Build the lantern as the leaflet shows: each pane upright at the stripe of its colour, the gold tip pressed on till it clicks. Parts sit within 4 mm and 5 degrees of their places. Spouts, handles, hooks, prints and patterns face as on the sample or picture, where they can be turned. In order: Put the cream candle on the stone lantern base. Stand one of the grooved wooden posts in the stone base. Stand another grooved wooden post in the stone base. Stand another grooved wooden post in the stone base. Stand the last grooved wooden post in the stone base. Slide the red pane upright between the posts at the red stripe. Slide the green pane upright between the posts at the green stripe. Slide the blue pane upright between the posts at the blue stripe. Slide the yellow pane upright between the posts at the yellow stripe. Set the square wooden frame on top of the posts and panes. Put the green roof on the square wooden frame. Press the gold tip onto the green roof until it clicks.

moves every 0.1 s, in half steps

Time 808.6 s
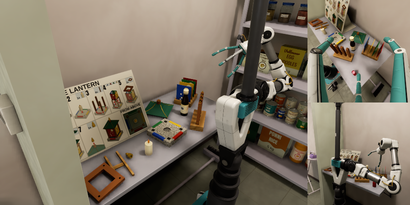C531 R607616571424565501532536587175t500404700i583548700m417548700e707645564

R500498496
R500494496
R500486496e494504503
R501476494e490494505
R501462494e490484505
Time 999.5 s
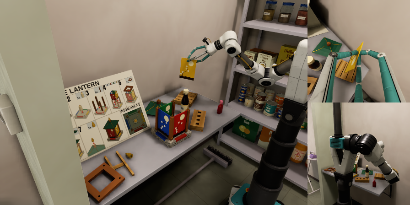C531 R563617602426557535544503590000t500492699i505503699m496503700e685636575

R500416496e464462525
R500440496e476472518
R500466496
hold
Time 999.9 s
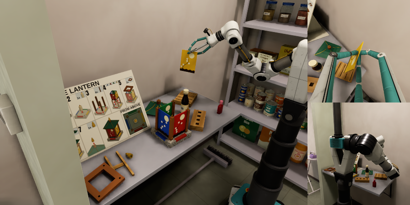C531 R562606602426558535544503590000t500492699i505503699m496503700e679630578

hold
hold
hold
Ri490490494m512489494
B499503500
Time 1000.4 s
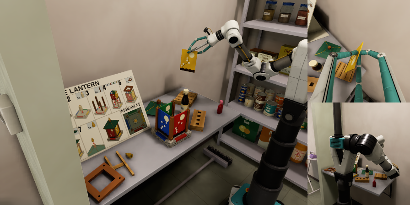C531 R562605602426558535544503590000t500492699i505503699m495503700e678630578

B495514500
B489528500
R493496487502500500500 B483543500
B480552500
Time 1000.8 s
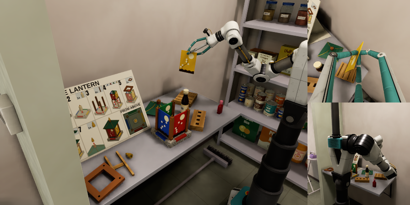C531 R559606595426557534544504590000t500492699i505503699m496503699e673629569

B478556500
R493498491 B479553500
B481545500
B486533500
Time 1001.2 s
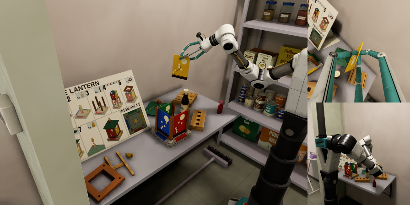C531 R545605570426558535544502590000t500492699i505503699m495503699e662630547

B492519500
hold
hold
hold
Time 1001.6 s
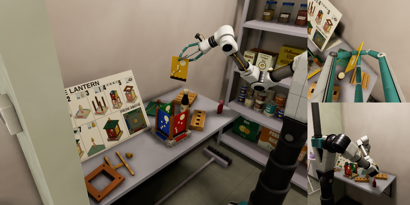C531 R544606567426557535544503590000t500492699i505503699m495502699e662630543

hold
hold
hold
Ri491490495m511489494
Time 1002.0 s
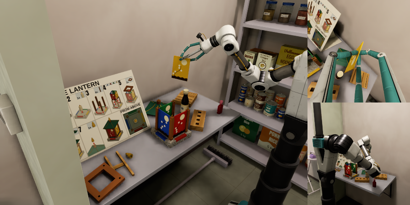C531 R546606568426557535544503590000t500492699i505503699m495503699e661630543

hold
hold
hold
hold
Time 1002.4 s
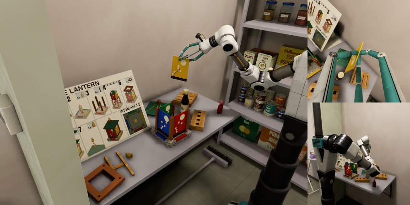C531 R545606567426557535544503590000t500492699i505502699m495502699e661630543

hold
R499488490
R498478482500502500500
R497476462500506500500
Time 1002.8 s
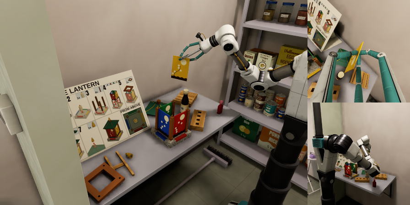C531 R545604566426557535544503590000t500492699i505502699m495502699e660629543

R496484438502510500500
R494496410502518500500
R492506388502524498500e443512449
R489514377502528498500e434512438
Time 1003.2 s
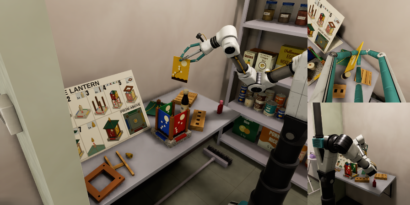C531 R544603554429557542552503585000t500492699i505502699m495502699e652631537

R488518371502530498500e430510432
R490520370502532498500e427508424
R490522372502532498500e427514402
R491522374502530498500e430522374
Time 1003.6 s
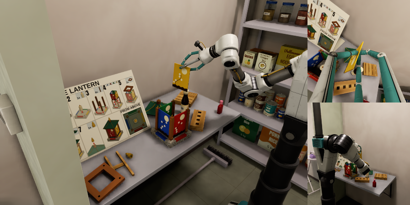C531 R543607534439557555567501574000t500492699i505502699m495502699e639632524

R489526379502528498500i492491496m510488494e442532353
R493528396502522500500e464528373
R495528422e486524411
R498528454502506500500e503522449
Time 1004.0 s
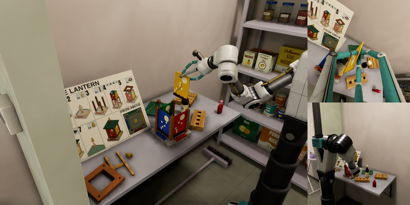C531 R542612516447557563577500564000t500491699i505502699m495502699e632637502

R500528480e513520469
R501520494e512514483
hold
hold
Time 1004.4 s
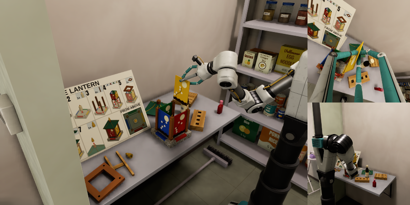C531 R542616513448557564577500563000t500491699i505502699m495502699e633640498

hold
hold
R500502498498498498500
R500506498
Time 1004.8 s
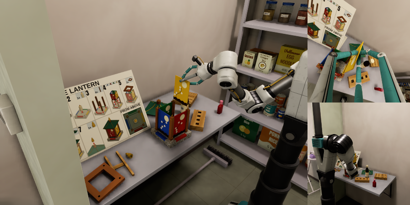C531 R542616514448558563577500564000t500491699i505502699m495502699e634640498

R500510498498498496500
R500512498
R500510498
R500508496
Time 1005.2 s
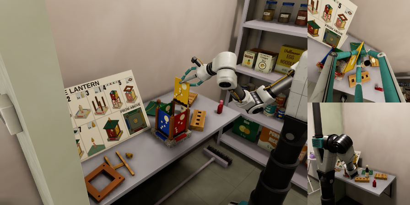C531 R542618514448559562577499564000t500491699i505502699m495502699e634640497

R502506496
R502506496i493490496
R502506498
R500506498
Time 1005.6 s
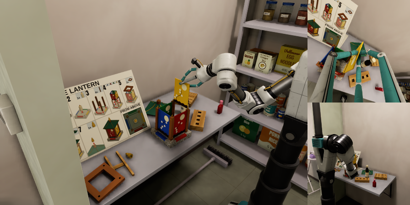C531 R542620513448559562577499564000t500491699i505502699m495502699e635641497

R500506498
R500506498
R500506498
R500506498
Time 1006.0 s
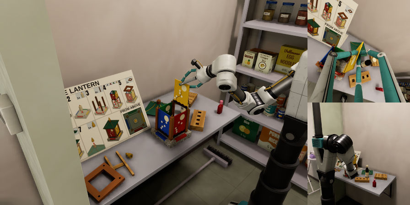C531 R542621514448559562577499564000t500491699i505502699m495502699e636642497

R500506496
R502508496
R502508496
R502508498
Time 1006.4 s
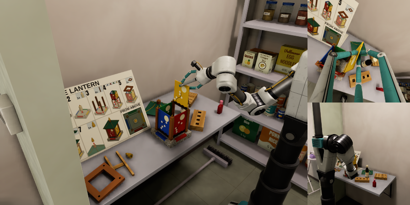C531 R542623513448559562577499564000t500491699i505502699m495502699e637642497

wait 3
R500498496
hold
hold
R499498494
hold
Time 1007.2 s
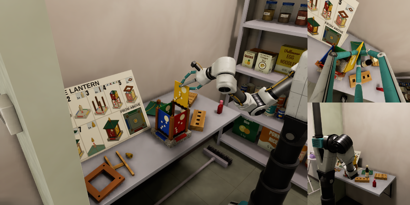C531 R542623513448559562577499564000t500491699i505502699m495502699e637643497

hold
hold
R500512498e507504507
R500528498
R500548498e527522489
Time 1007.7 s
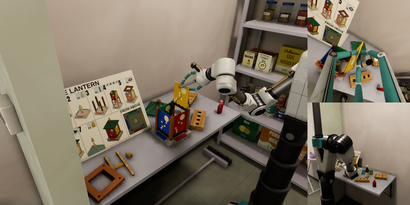C531 R541625513448559562577499564000t500491699i505502699m495502699e638643497

R500558498e538530472
R500566498
R500566498500500500500
R500568498
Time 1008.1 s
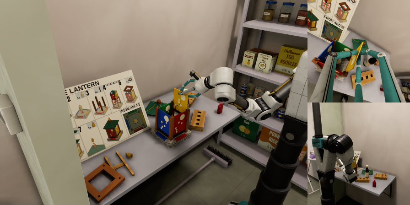C531 R541636513449559562577499564000t500491699i505502699m495502699e645648494

R500568498498502500500
R500570498
R500568498
R500560498e534520477
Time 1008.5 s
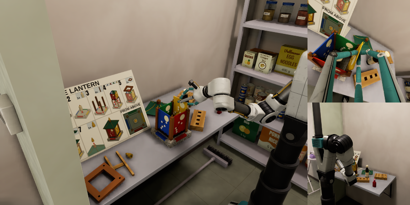C531 R541648513449560562577500564000t500491699i505502699m495502699e651652492

R500552498
R500540496i487493494m514493494
R500528496
R500514498
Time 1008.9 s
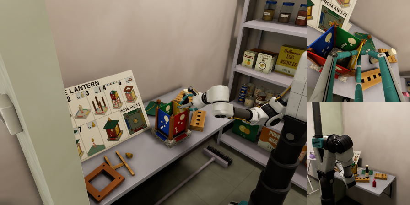C531 R541656513449560562577500563000t500492699i505503699m496503699e655654489

hold
hold
R502502498t500509497i490494496m510494495
R504500500t500503499i497498499m503498499
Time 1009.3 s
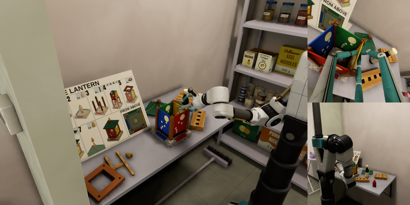C531 R541657514449559562577500564000t500492699i505503699m496503699e656654489

Rt500499500i501500500m499500500
R502500500t500499500i501500500m499500500
Rt500499500i501501500m498501500
Rt500498500i502501500m498501500
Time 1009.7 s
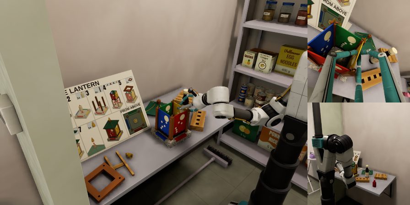C531 R542657514449560562577500564005t500489700i507504699m494504700e656655489

Rt500495500i505503500m494503500
Rt500489500i510506500m489506500
Rt500492500i509505500
Rt500497500
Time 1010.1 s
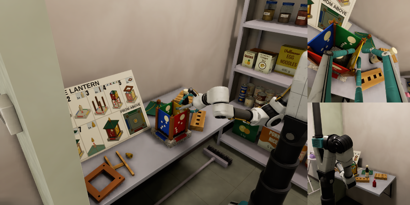C531 R542657514449560562577500564027t500479700i516510699m483510700e656655489

hold
Re493492535
Re486482570
Re481472596
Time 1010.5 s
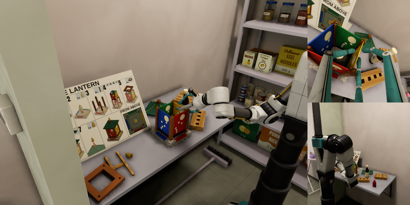C531 R541657514449559562577500564028t500480700i517510700m483510700e655653494

Re477464599
Re475458595
Re474452591
R500496498500500500500e473450583
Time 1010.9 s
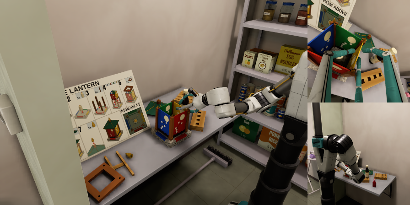C531 R542657514449559563577500563028t500480700i517510700m483510700e651647511

R504482496
R505460491
R507440487
R505424488
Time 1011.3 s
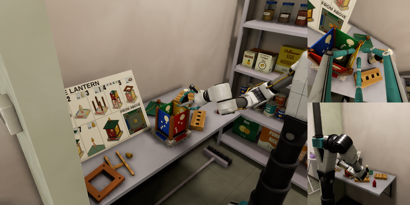C531 R542652513449559562577500564028t500480700i517510700m483510700e648642517

R503432490503494492500
R501450494510486481500e469472515
R502470498515478470500
R500480498517474466500
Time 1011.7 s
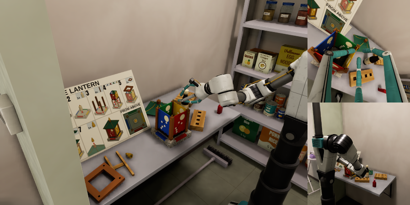C531 R543643513450561561571487570028t500480700i517510700m483510700e643638518

R500484498515472466500
R500486496515470466500
R500488496515470466500e483468530
R500490496515470466500
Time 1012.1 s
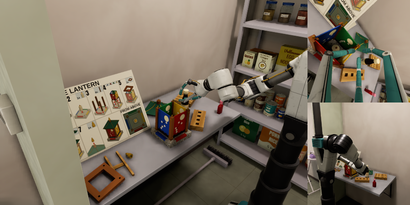C531 R543641512453566559553468579028t500480700i517510700m483510700e639633522

R500488498515470468500
R500488496513470469500e480450542
R502488496513470469500e477430560
R504488496513470469500e476420562
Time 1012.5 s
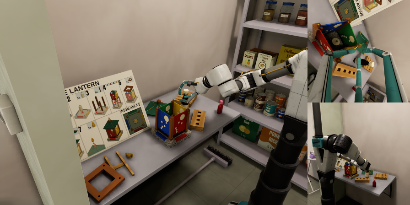C531 R543640512455569556531453583028t500480700i517510700m483510700e636625529

R504490496513468469500e482434548
R503490494513468469500e487448533
R503490494513466469500e490460525
R503492494511466469500e490464519
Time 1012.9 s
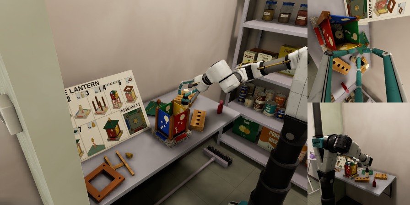C531 R544638511458573554504443582028t500480700i517510700m483510700e633615536

R503492494511466471500e490460521
R503490494511468471500e488450525
R503490494511466471500e490450525
R503490494511466471500e492454521
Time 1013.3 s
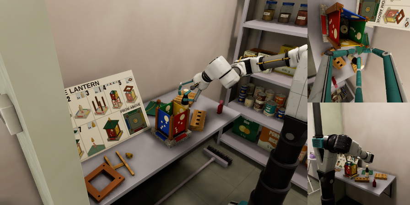C531 R545637511460577551478439576028t500480700i517510700m483510700e631607540

R503492494511464471500
R503492494509464471500
R503492494510464473500
R503492494510464473500
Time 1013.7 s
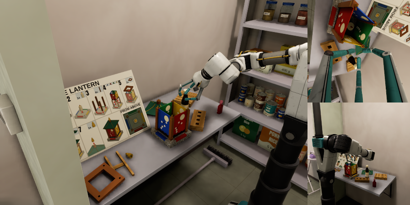C531 R546637510463580547452440564028t500480700i517510700m483510700e630601543

R503492494510464473500e494446521
R503492492510464473500e491414529
R503490492510464473500e491390533
R505490493508464473500e492384527
